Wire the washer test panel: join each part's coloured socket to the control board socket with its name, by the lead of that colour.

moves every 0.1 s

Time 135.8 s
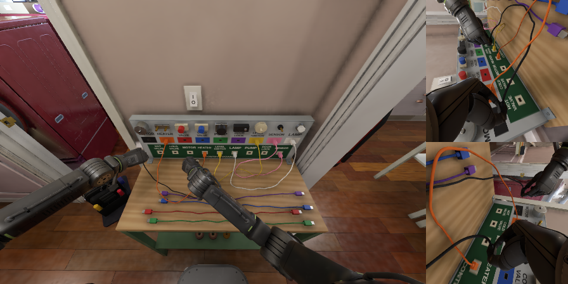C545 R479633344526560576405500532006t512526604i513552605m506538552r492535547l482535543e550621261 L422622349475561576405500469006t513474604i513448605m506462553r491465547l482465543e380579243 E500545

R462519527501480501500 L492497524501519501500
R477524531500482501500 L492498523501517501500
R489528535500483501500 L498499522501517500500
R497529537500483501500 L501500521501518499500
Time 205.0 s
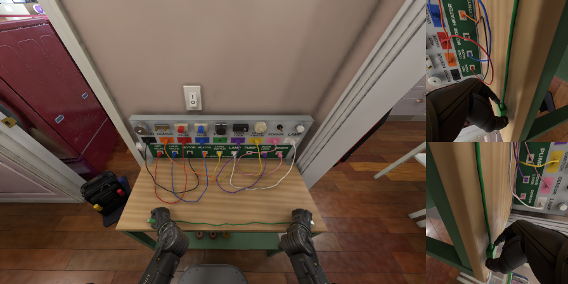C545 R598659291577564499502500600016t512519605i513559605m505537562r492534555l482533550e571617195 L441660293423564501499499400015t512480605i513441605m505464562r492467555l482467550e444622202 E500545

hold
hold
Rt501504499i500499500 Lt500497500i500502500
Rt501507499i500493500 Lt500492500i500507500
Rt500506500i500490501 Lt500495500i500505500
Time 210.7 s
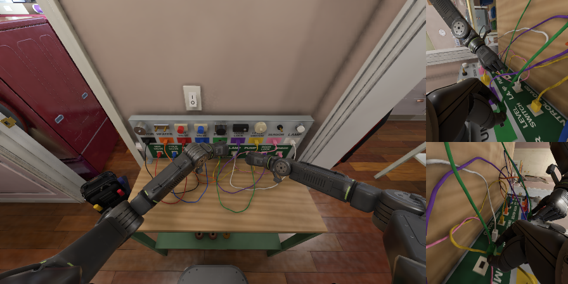C545 R550642361501559581400499502007t513525604i513551605m505538552r492535547l481535543e611583271 L511623360500559580400499500006t512473604i513448605m506462552r492464547l482465543e436610276 E500545

R493495463
R493493453
R494492449
R495492452
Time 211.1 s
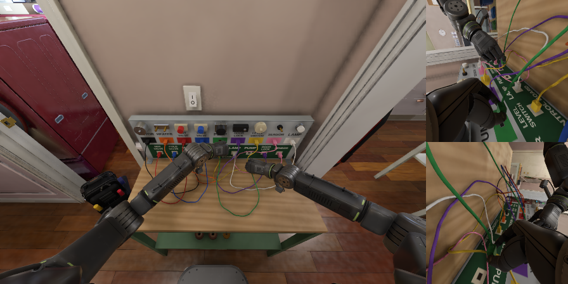C545 R548641348501559581400499502007t513525604i513551605m505538552r492535547l481535543e614590258 L511623360500559580400499501006t512473604i513448605m506462552r492464547l482465543e436610276 E500545

R495494462
R496496473
R497498484
hold
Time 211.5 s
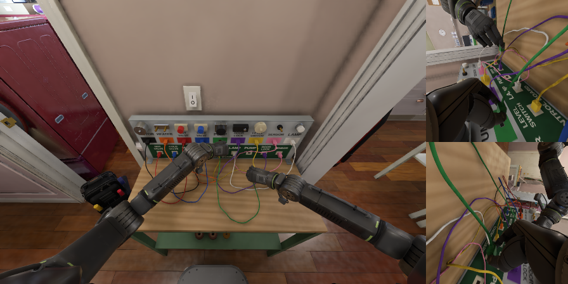C545 R547639337501559581400499502007t513525604i513551605m505538552r492535547l481535543e616592249 L511623360500559580400499501006t512473604i513448605m506462552r492464547l482465543e436610276 E500545

Rt502513496r500501500
hold
hold
hold
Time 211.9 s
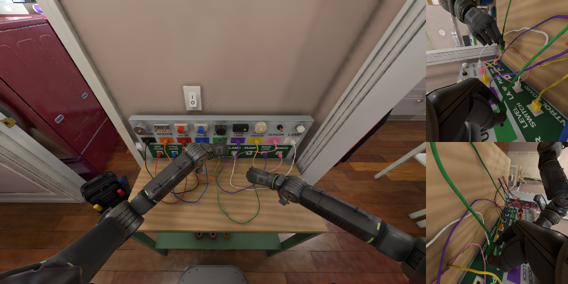C545 R547639337501559581400499502007t513525604i513551605m505538552r492536547l481535543e617592248 L511623360500559580400499500006t512473604i513448605m506462552r492464547l482465543e436610276 E500545

hold
R495502504
R491505511
R488509521
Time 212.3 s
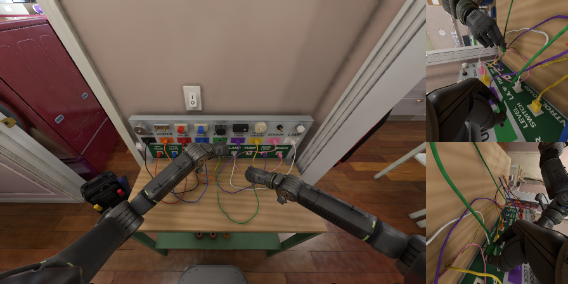C545 R545640339501559581400499502007t513525604i513551605m505538552r492536547l481535543e615593250 L511623360500559580400499500006t512473604i513448605m506462552r492464547l482465543e436610276 E500545

R488511528
R491512535500500500500
R495512539
R501511540
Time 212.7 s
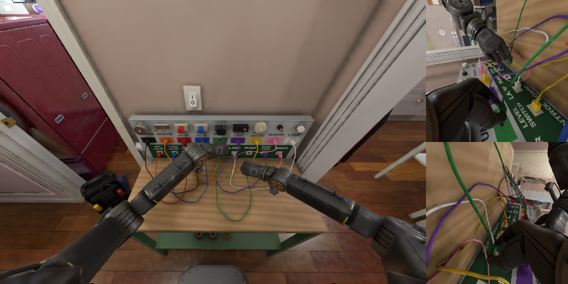C545 R543645351501559581400499501007t513526604i513551605m505538552r492536547l481535543e610594259 L511623360500559580400499500006t512473604i513448605m506462552r492464547l482465543e436610276 E500545

R506509539500500500500
R514506533
R523503526
R526500517
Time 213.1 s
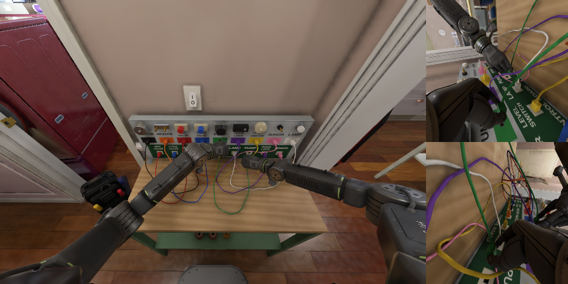C545 R547647362500558581400498501007t513526604i513551605m505538552r492536547l481535543e608582275 L511623360500559580400499500006t512473604i513448605m506462552r492464547l482465543e436610276 E500545

R523498509
R513498503
hold
hold
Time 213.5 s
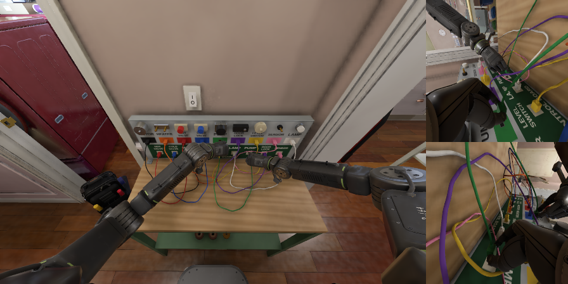C545 R552647364500559581400499501007t513526604i513551605m505538552r492536547l481535543e607572281 L511623360500559580400499500006t512473604i513448605m506462552r492464547l482465543e436610276 E500545

R499500498
hold
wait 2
R499499502 L499499503
R500499505499499499500 L499499509500501499500
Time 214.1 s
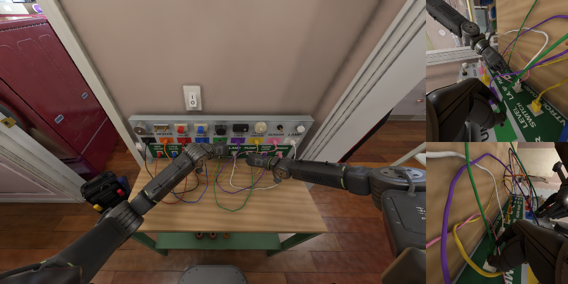C545 R552647364501559581400499501007t513526604i513551605m505538552r492536547l481535543e607572281 L511623360500559580400499500006t512473604i513448605m506462552r492464547l482465543e436610276 E500545

L499499513499502498500t503487496
L499500514
R499499502 L499499511
R499499503 L499499508
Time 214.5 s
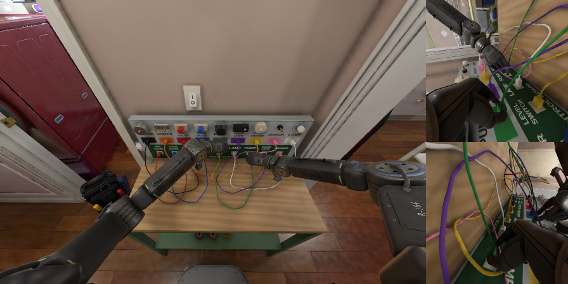C545 R552647365500560580400500501007t513526604i513551605m505538552r492536547l481535543e605570283 L511623365502560580400501502006t514473604i513448605m506462552r492464547l482465543e436608279 E500545

R499499504 L499499506
R499499504 L499499505t501488496
R499499505 L499499505500500499500
R499499505 L499499505
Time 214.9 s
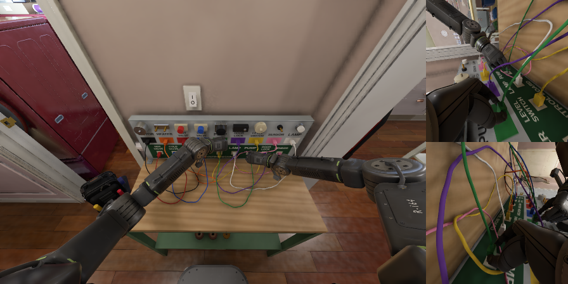C545 R552647367500560580400500500006t513526604i513551605m505538552r492536547l481535543e604570285 L511623367502560580400501502006t514473604i513448605m506462552r492464547l482465543e437607280 E500545

hold
hold
R499499502 Lt499488496
hold
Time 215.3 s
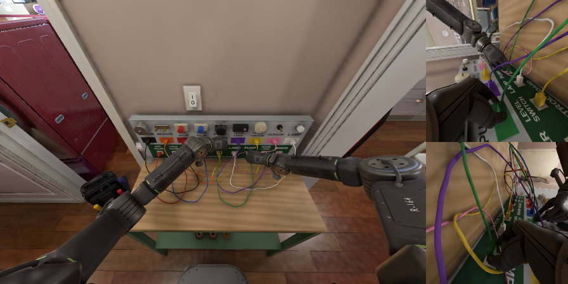C545 R552647368500560580400500500006t514526604i513551605m505538552r492536547l481535543e603570287 L511623368503560580400502502005t514473604i513447605m506462552r492464547l482465543e437606282 E500545

hold
R500498503t500514496i503484494 L499499503t499486496i502515495m500500501
R500498505t501521492i504478490m500499501 L498499506t500479492i504522491
R500498507t501522492i504477490 L498499508
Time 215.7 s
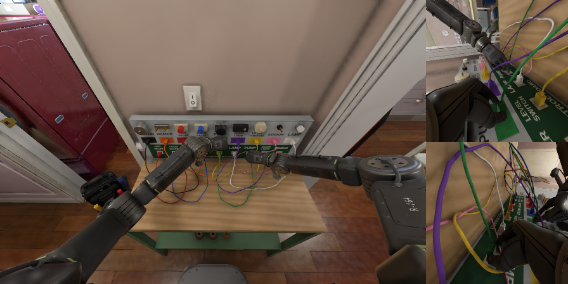C545 R552647369500560580400500500006t514526604i514551605m505538553r492536547l481535543e603569287 L511623369503560580400501502005t514472604i513447605m506462553r492464547l482465543e437606282 E500545

R499499508i503477489 L499499508t501478491i504522490
R499500507
L499500505
hold
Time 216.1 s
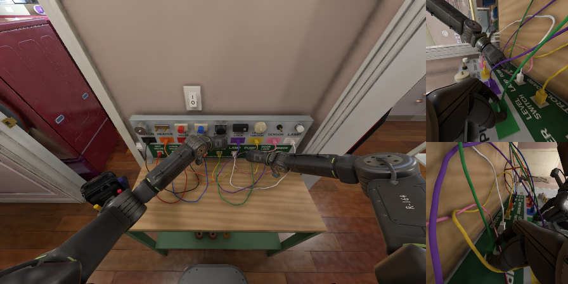C545 R552647370500559580400500500005t515526604i515550605m505537553r492536547l481535543e601569289 L511623370503560580400501502005t514472604i515448605m506462553r492464547l482465543e438605284 E500545

hold
R500500502t500523491i502478490m500501499 L499500502t500483494i501517494
R500500500t499517494i501484493m500500501r500499501l500500501 L499500500t500494498i500506498
R500500499t498505498i499496498m500500505r500498503l501498504 L499500499t500501500i500499500
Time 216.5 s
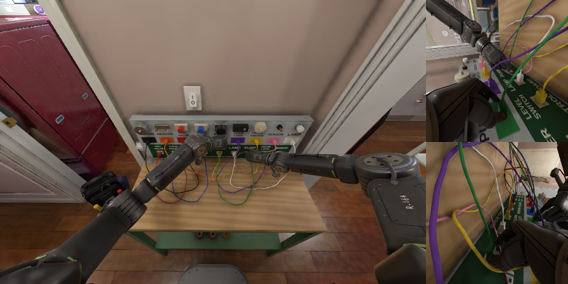C545 R552647370500560580400500501006t515526604i515550605m505538553r492536547l481535543e601569289 L511623370503560580400501502005t514473604i515447605m506462553r492464547l482465543e438605283 E500545

R500500498t498497500i499505500m500499509r500498507l501497505 L499500498t500501500i500499500
R499499493498500500500t498496500i499506500r500499504l501498505 L499500493498500500500t500502500i500498500
R499499487496500500500t498496501i499506501 L500500487497499501500
R498499482495500500500r500500502l500500502 L500500483496499501500
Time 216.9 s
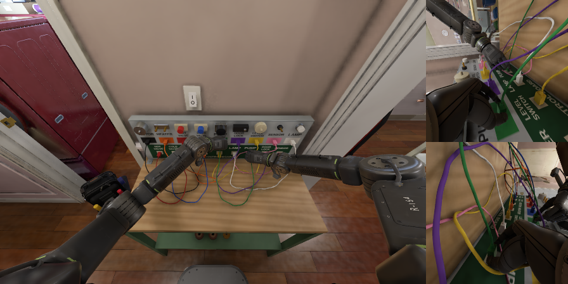C545 R552647367500561579400500501011t513522604i513556605m505537561r492534552l482533548e603569286 L511623367502561579400501502009t514475604i515445605m506462553r492464547l482465543e437606281 E500545

R499499480495500500500i500501500m500500501r500499502 L500499481496498501500
R499500485i500499500r500500502l500500501 L499499486i500502500
Rt501501500r500500502l500500501 Lt500502500i500501500m500501503r500500501l500500501
L499500498t499502500i499499500m500500505r500503503l500501503
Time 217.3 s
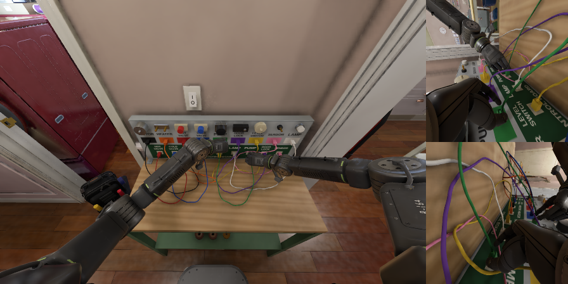C545 R552647363500564577400500501013t512521605i513557606m505537562r492534555l482533550e606568284 L511623363500564577400500500009t514476604i515446605m506462554r492464547l482465543e436608280 E500545

Li498498500m500500505r500501505l500502505
Lm500500505
Lt499501500m500501504r500500502l500500503
Rt500506500i500493500 Lt499495500i499503500m500501504r500500504l500500503
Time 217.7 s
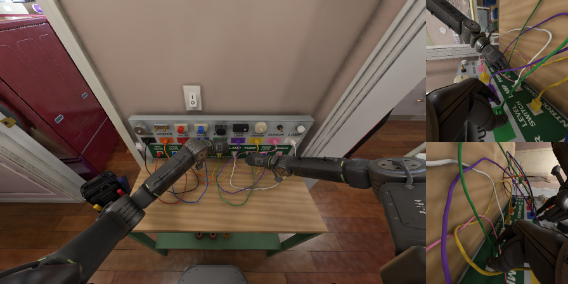C545 R552648363500564576400500501012t513522605i513557606m505537562r492534556l482533550e606568284 L511623363500564577400500500011t513477604i513444605m506463560r492466552l482467548e436608279 E500545

R499499499500501499500 L500499499500501500500
Rt500506500i501493500 L500499500i500504500
R499499500t500505500i501493500 Lt500496500i501504500
Rt500505500i501493500 L499499501t500497500i501504500
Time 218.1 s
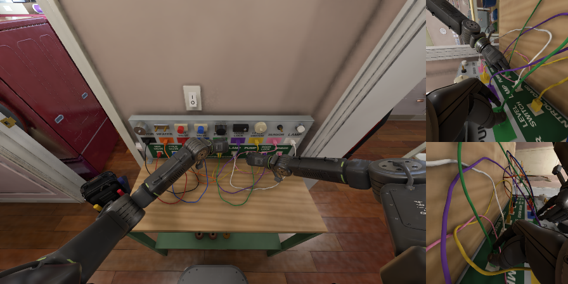C545 R552648363501565576400500501002t513528605i513549606m505537562r492534556l482533550e606569284 L511623363501564577400500501004t513472604i513448605m506464562r492466555l482467550e436607280 E500545

R500498501t500505500i501493499 Lt500497500i500504500
R499498501t500506500 L499499501t500496500i500504500
R499498502t500508498i501490497 L500499502t500496500i500504500
R499499504t502520491i504478490m500500498r500500498l500500498 L500499504t500496500i501504500
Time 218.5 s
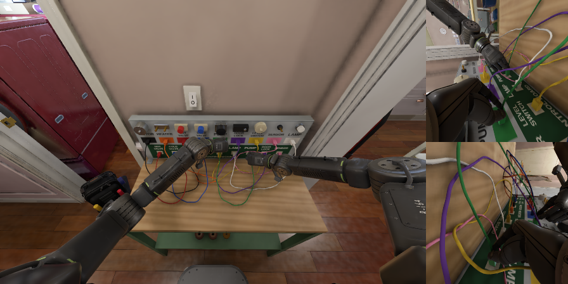C545 R553647363501565576400501501000t513531606i514546606m505537562r492534556l482533550e606568284 L511623364501564577400500501000t513469605i513452605m506464562r492466556l482467550e437607280 E500545

R499499507t503531483i506467481m500500497l501500498 L500499506t499500500i500502500e506498504
R499499510t504534481i508466479r500500497 L499500509t501487495i502513495m500500499r500500499l501500499e506497505
R500499513501500500500m500500497l501501498 L499501511t501482493i503518492m500500497r500500497l501500498e506496506
R500499515m500500497r500500498 L499501514500500500500t501481492i504519491e505495507
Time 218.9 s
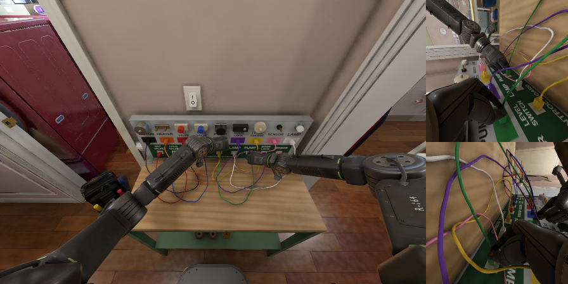C545 R552647366501565576400500501000t514531605i514543606m505537559r492534553l483533548e604567288 L512623367501564577400500501000t515468605i513453606m506463561r492466555l482467549e438607283 E500545

R500501517r500500498l500500498 L498502516t500480492i504520491m500500497l500500498
R499502517m500500497r500500498l500500498 L498503517t500479491i504521490m500500497r500500498l500500498
Lt500478490i504522489r500500498
Rm500500498r500500498l500500498 Lt500476490i504523489m500500497r500500498l500500498
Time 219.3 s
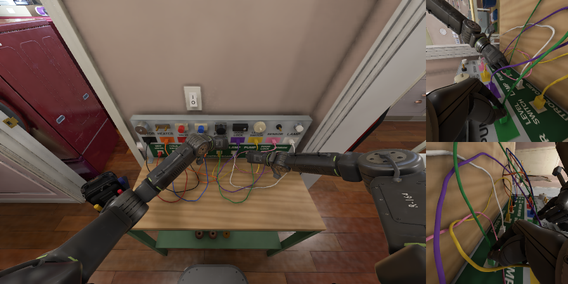C545 R552647369501564576400501501000t514531605i514543606m505537556r492534551l482533546e602567292 L512622369501564577400500502000t516469605i514454606m506463558r492466552l482467547e439605286 E500545

Rm500500498r500500498 Lt500475489i504524488r500500498l500499498
Lt500474488i504525487
Lt500473487i504526486m500499498r499499498
R500502514t503533482i507468480m500501499r500501499 L498505511
R500503506t501522490i504480489m500500501r500500501l500500501 L498505506t498483493i502515493m500500501r500500501l500500501
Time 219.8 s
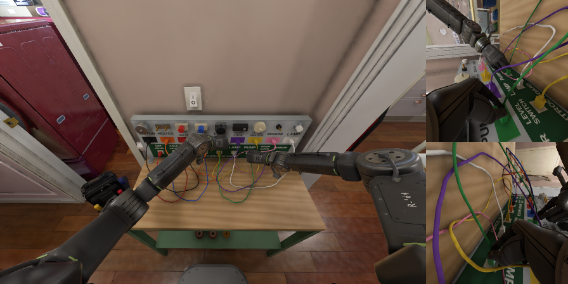C545 R552647369501565576400501501000t515531605i514543606m505537554r492534549l482533544e601567292 L512622370501564577400500502000t517469605i515454606m506463555r491465549l482466545e439605287 E500545

R500502498t499497498i500504499m500500505r500500503l500500503e509502492 L498504498t497505499i499493499m500500505r500502503l500500502
R500498491t498480500i498525500m500499507 L498499490t496521500i498478500m500501507r500501505l500501503
R500493483500500500500t499476500i499527500m500499507r499500506l500500505 L498493480t496524500i497475500m499500506r500500504
R498486472500501500500t499478500i499526499m500500504r499501503 L495483468500499500500t497522500i498479500
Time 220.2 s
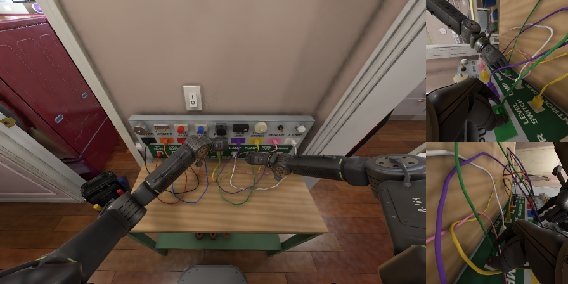C545 R552647363502565576400501502019t513517605i513561606m505536560r492534552l482533547e606567283 L511622364501564576400500502020t513483605i513437606m506463561r492467553l482467547e437607279 E500545

R497479463t500491499i500510499r500500503l500499502 L491477457500498500500t499509499i499492499r500500502l500500501
R501473459501503500500t500498500i500501500l500500501 L479477454500496500500t500502500i500499500l500500501
R506470461501504500500t500501500m500500501 L467482457500495500500r500500501l500500501
R511467465501506500500 L455487462500495500500l501500501
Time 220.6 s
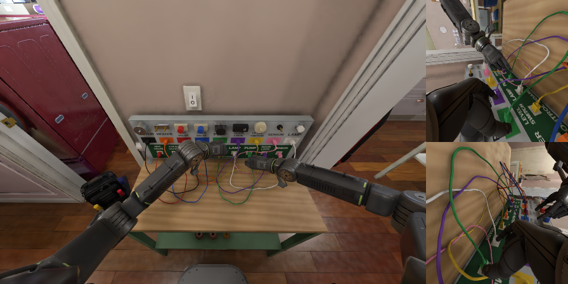C545 R552640352503565576400500504033t513508604i513571605m505537562r492534555l482533550e616579266 L506615351499564577400500498033t512492605i512429605m505463562r492467555l482467549e430611274 E500545

R512465467501506500500 L448491465500495500500i500501500l501500501
R513464466501506500500 L445493467500494500500e456501466
R513463466501506500500 L443494468500494500500l500500501e456497464
R514463466500506500500 L443494469500494500500e455493462
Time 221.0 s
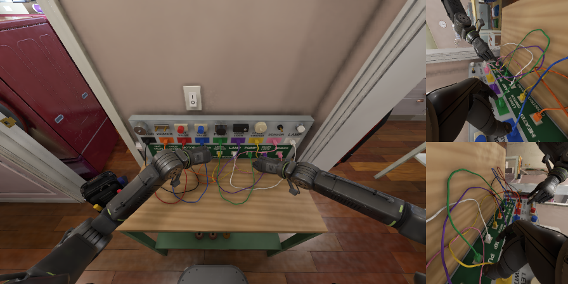C545 R558628341509564576401501511032t513509604i513570605m505536563r492534555l482533550e623577252 L489613340494564576400500492032t512492605i512430605m505463562r492466555l482467550e415611263 E500545

R514464467500505500500 L443495471500494501500
R514467470500505500500 L446496473499495501500
R512470473500504500500 L451496476499495501500
R510476478500503500500 L461497480
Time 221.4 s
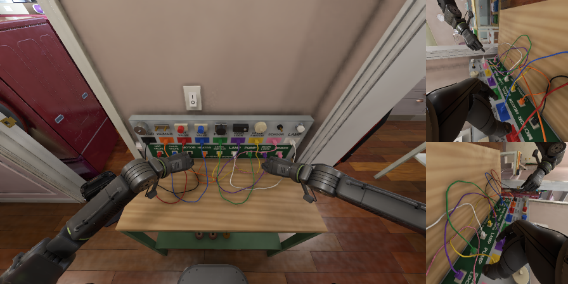C545 R563617331513564575401501517032t513509604i513570605m505536563r492534555l482533550e629567243 L471611331489564576401500486032t512492605i512430605m505463562r492466555l482467550e400606251 E500545

R507482484500502500500 L471497485
R504490490 L482498491500499500500
hold
hold
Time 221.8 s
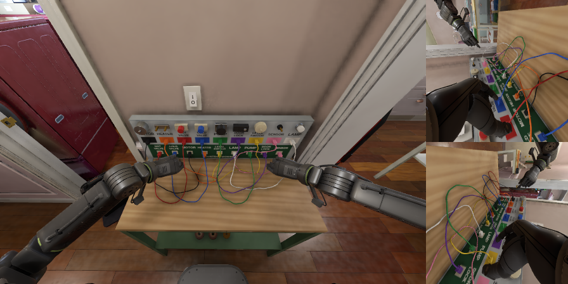C545 R565612327515564575402501519032t513509604i513570605m505536563r492534555l482533550e630561240 L463610328488565575401500484032t512492605i512430605m505463562r492466555l482467550e393601245 E500545

R500499499
hold
hold
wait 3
R501500499
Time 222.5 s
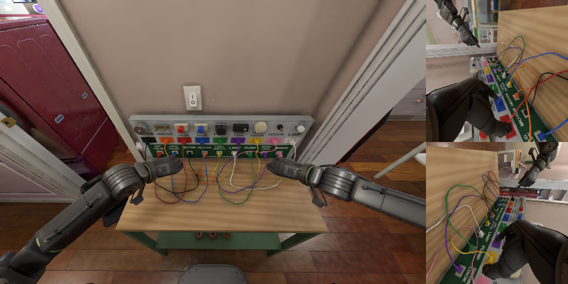C545 R565612327515564575402501519032t513509604i513570605m505536563r492534555l482533550e630561240 L463610328488565575401500484032t512492605i512430605m505463562r492466555l482467550e393601244 E500545

hold
R501500499
hold
hold
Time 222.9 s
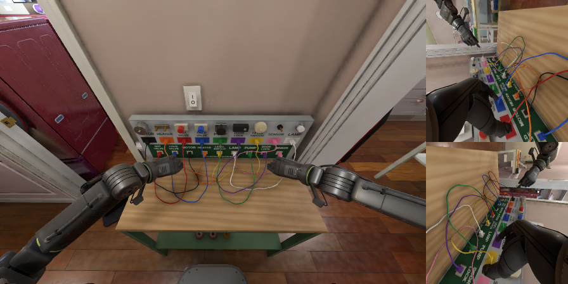C545 R565612327515564575402501519032t513509604i513570605m505536563r492534555l482533550e630560240 L463610328488565575401500484032t512492605i512430605m505463562r492466555l482467550e393601245 E500545

hold
hold
hold
hold
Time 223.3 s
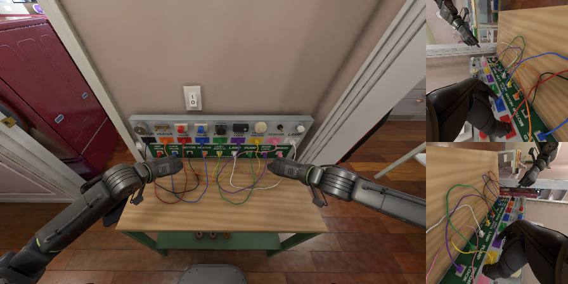C545 R565612327515564575402501519032t513509604i513570605m505536563r492534555l482533550e630560240 L463610328488565575401500484032t512492605i512430605m505463562r492466555l482467550e393601244 E500545

hold
hold
hold
hold
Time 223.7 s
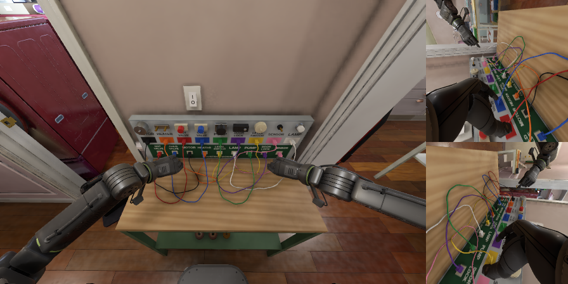C545 R565612327515564575402501519032t513509604i513570605m505536563r492534555l482533550e630560240 L463610328488565575401500484032t512492605i512430605m505463562r492466555l482467550e393601244 E500545

done
